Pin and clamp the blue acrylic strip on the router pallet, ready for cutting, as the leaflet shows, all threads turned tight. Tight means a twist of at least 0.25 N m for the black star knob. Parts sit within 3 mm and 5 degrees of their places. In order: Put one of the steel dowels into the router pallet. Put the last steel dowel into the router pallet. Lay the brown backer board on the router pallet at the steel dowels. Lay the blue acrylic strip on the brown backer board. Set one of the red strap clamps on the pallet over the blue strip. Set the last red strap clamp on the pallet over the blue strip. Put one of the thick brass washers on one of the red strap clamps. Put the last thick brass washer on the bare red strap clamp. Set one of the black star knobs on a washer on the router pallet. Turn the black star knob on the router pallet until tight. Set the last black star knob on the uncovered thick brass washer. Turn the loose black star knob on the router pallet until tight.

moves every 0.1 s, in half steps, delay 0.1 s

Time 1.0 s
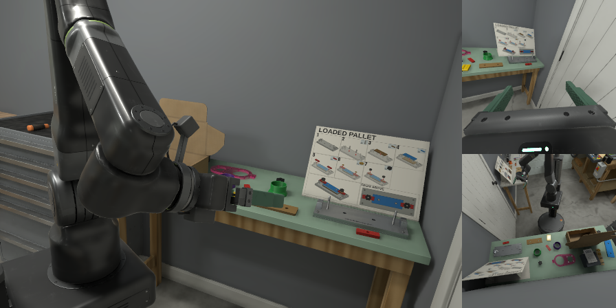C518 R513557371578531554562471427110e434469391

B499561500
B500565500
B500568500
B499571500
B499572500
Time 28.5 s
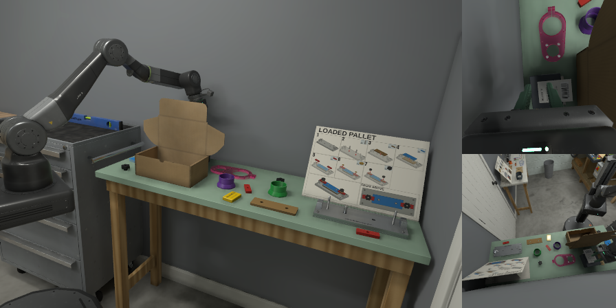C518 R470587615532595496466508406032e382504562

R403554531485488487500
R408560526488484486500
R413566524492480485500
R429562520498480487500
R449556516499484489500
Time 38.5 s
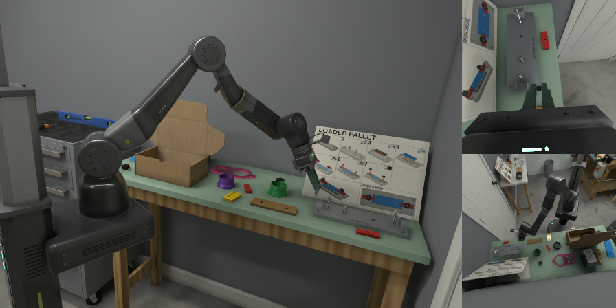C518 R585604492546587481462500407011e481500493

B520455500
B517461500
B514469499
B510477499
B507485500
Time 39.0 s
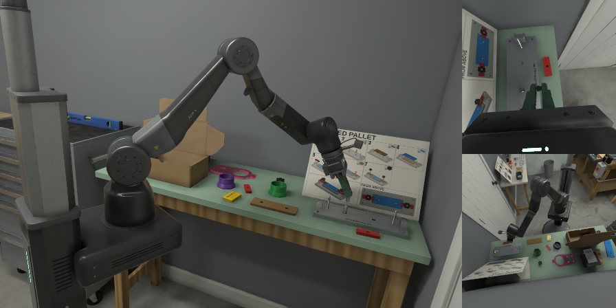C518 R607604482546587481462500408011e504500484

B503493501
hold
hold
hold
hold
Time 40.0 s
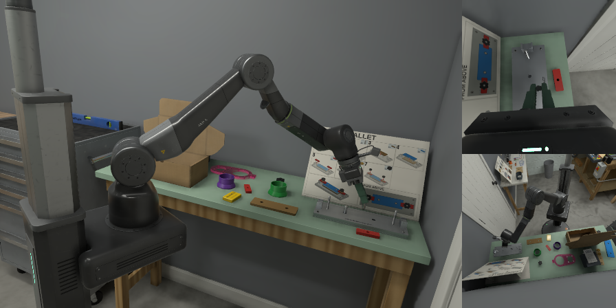C518 R623611485546587481462500408011e516510484

R559534514
R531526508
R508518502
R498506499
R498500499
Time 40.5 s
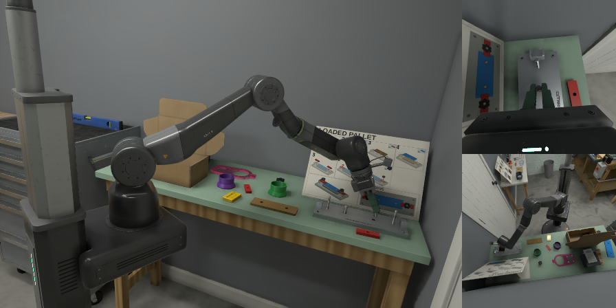C518 R634619487546587481462500407011e526525487

hold
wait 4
R496498501
R496502501
R496504501
R496508501
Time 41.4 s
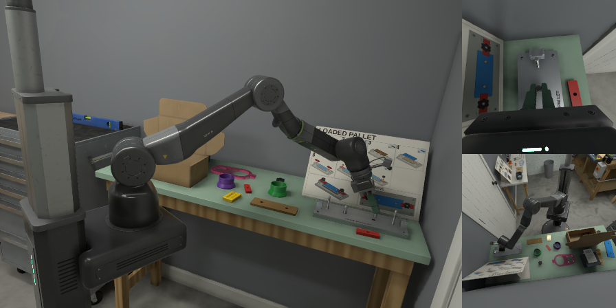C518 R634619487546586481462500407011e526526487

R498508501
R498508501
R498508499
R496510499
R498510499
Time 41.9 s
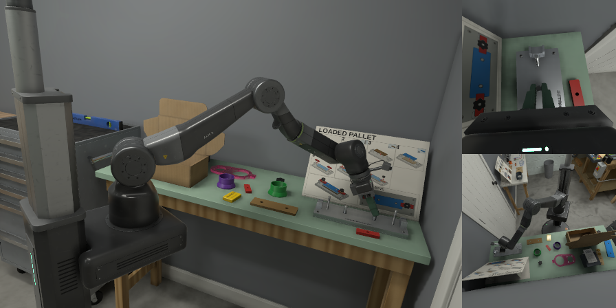C518 R634622487546587481462500407011e527527487

R500512500
R498508499
R498506499
R500506500
hold
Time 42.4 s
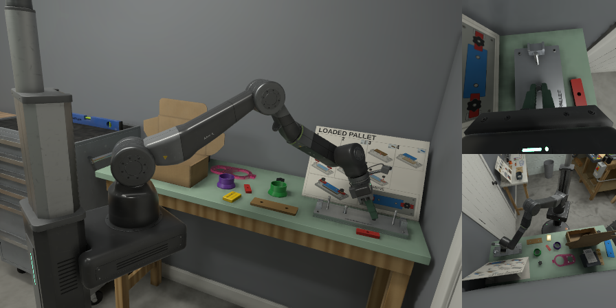C518 R634625487546586481462500407011e527528487

hold
R498498499
hold
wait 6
R498498499500500500517
hold
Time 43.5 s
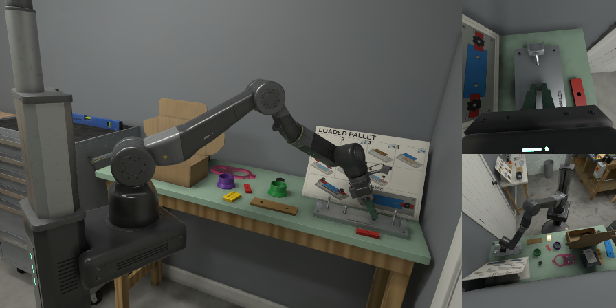C518 R634625487546587481462500407011e527528487

hold
hold
hold
R496496501
hold
hold
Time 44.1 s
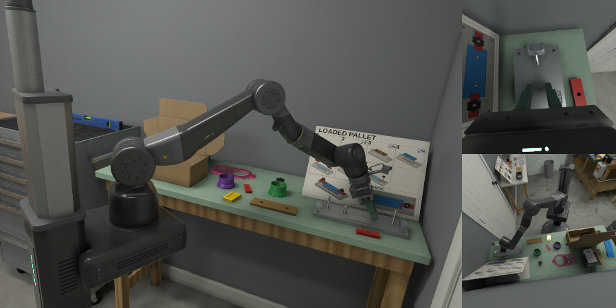C518 R634625487546587481462500407028e527528487

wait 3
R498498501
hold
hold
R496494499
R498470499
R491442501501502498514
R457436516504508495500
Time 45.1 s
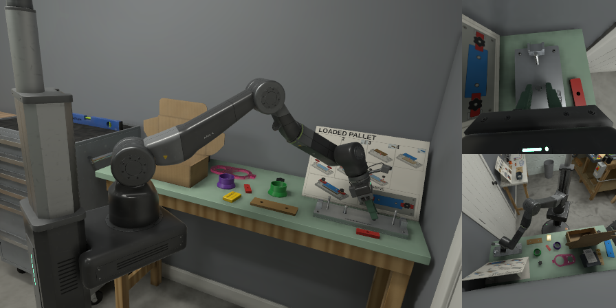C518 R634623487546587481462500407028e527527487

R417448533506512494526
R393458542508512494500
R386464542508510494529
R385472540506506495500
R383482539505504497511
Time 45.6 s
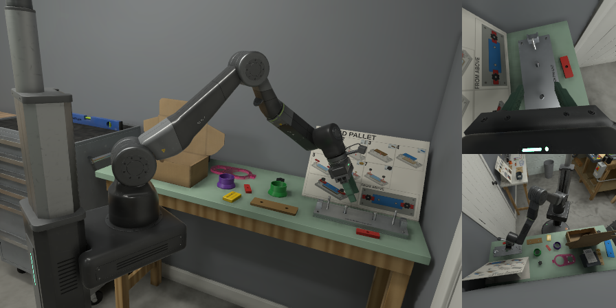C518 R613609495549585482454507411065e511507489

R379496534504500501500
R377508527501498504500
R376518521496496505500
R378526517492494506500
R377532512492492506500
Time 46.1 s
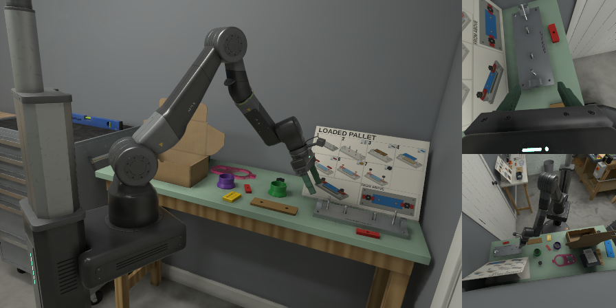C518 R578610504549586482455507411076e492491493

R381534512494490506503
R395534507494490506500
R417532506496492505500
R451530504
R483522501
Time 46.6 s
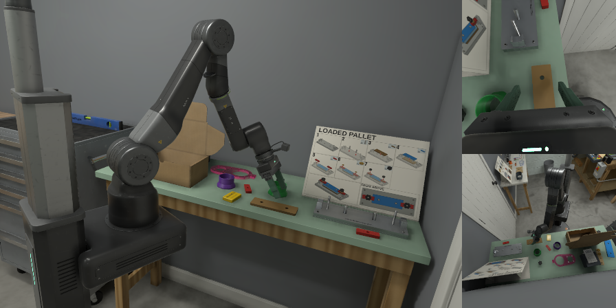C518 R551618507546587481462501408079e485489496

R498514499
R501504498500500500500
hold
hold
R498498499
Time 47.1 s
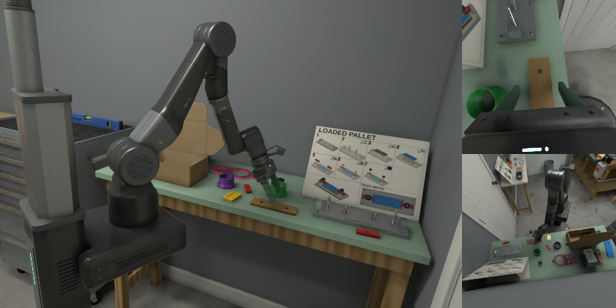C518 R551621507546587481462500408079e487490497

hold
hold
R501498498
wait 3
R497524495
R498546493
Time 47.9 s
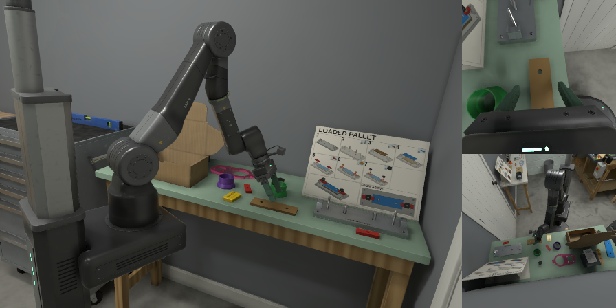C518 R551621507546587481462500408079e487490497

R500546494
R499528498
R496512499
hold
hold
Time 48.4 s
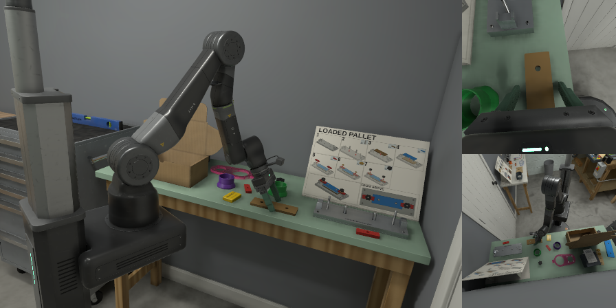C518 R551630506546587481462500408079e494496499

R500498500500500500470
hold
hold
hold
hold
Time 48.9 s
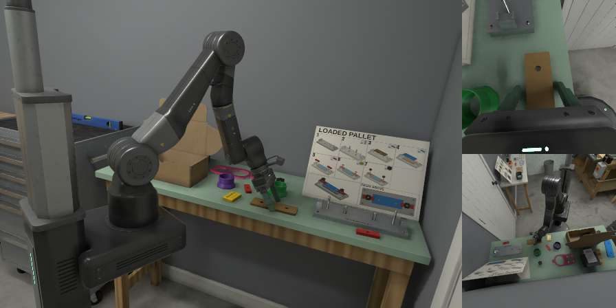C518 R551630506546587481462500408064e494496499

hold
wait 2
R504466495496500499490
R514432490492500500500
R534416477487504502500
R559418466484508505500
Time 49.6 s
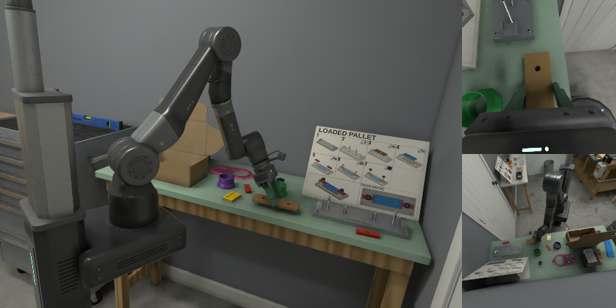C518 R552623505546586479462498408055e489492497

R582430465487510509500
R596442467493508508500
R605456472498506506500
R610464475501506502500
R613472478504506499500
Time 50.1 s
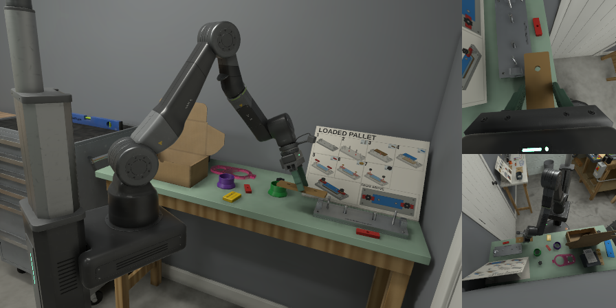C518 R575606497539587469456488411055e491491492

R615480481507504496500
R615490485511502493500
R617500488514500490500
R614516489512496489500
R605534491507490490500
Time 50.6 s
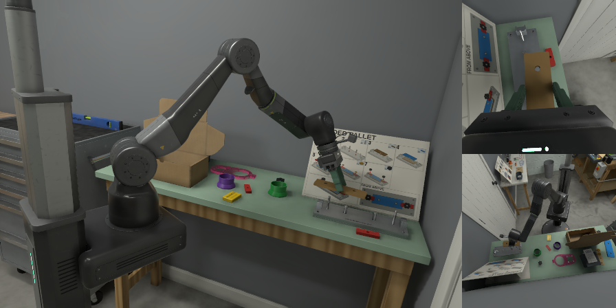C518 R606603492540588475453496412055e507502489

R574552498502488492500
R539560502499488498500
R513546504
R502526501499496498500
R496510499
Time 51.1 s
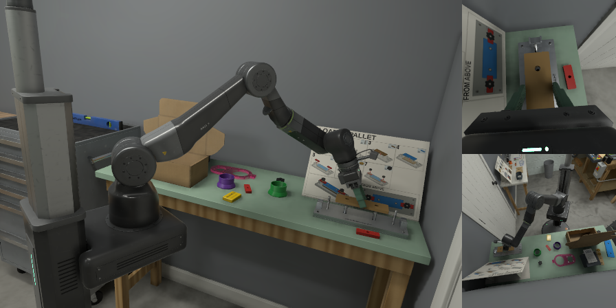C518 R624616491546587481461500408055e520517489

hold
R498498501
hold
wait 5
R498500499
R498502499
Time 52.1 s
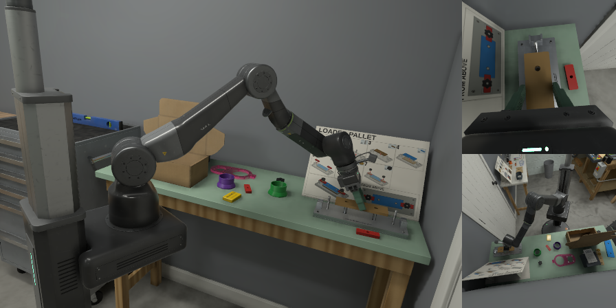C518 R624617491546587481461500408055e520517489

R498504499
R498506499
R498510499
R498510499
R498508501
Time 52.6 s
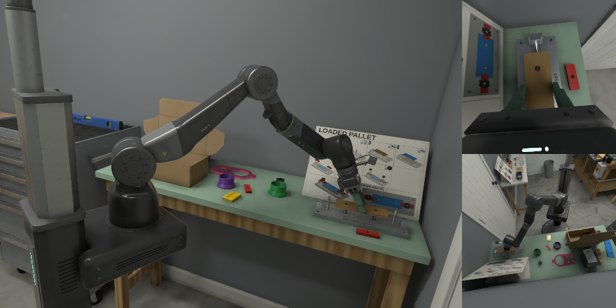C518 R624619491546587481461500408055e521518489

R498508501
R498508501
R496510499
R496508499
R498508499
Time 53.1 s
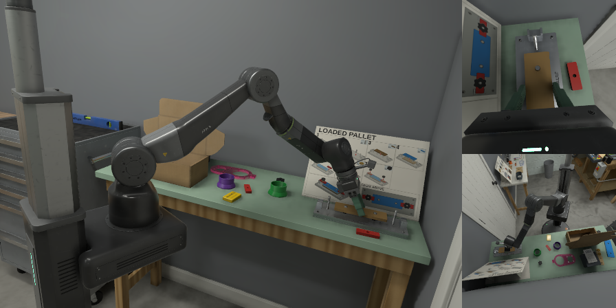C518 R624623491546587481461500408055e522520489

R498508501
R498510501
R498510499
R498510499
hold
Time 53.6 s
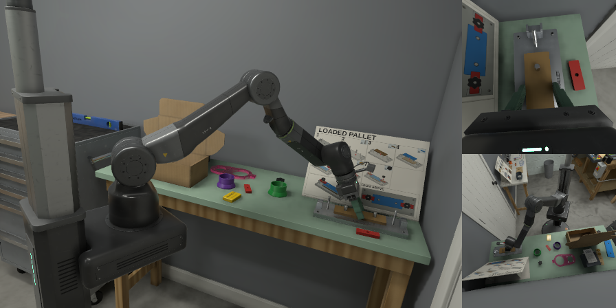C518 R624626491546587481461500408055e523522490

R498502501
hold
hold
R498498499
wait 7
R498498499500500500517
hold
hold
hold
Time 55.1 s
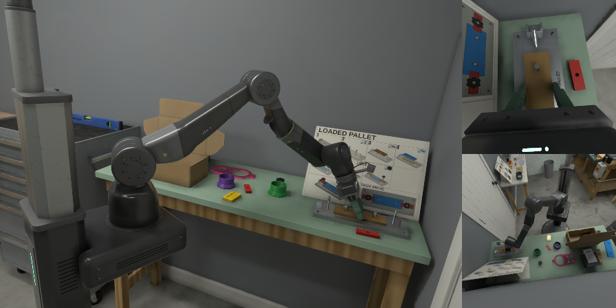C518 R624626491546587481461500408055e523522490

hold
hold
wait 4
R496496501
hold
hold
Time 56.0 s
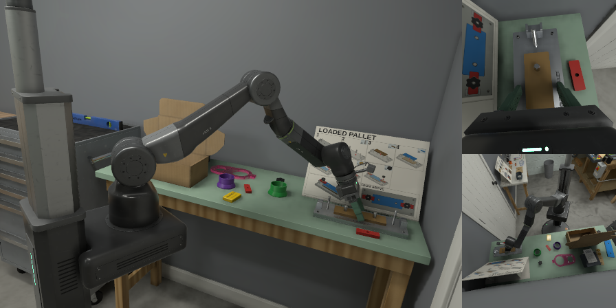C518 R624626491546587481461500408072e523522490

hold
R498472501
R493442504502502501503
R476418511506512502500
R456410520510522503505
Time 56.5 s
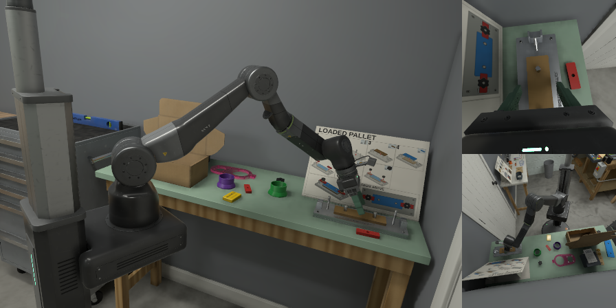C518 R623618492546587481460501408072e521519489

R441408528511528504500
R432410531513530504500
R429410535515528505500
R429412535515526505500
R439422529513524504500
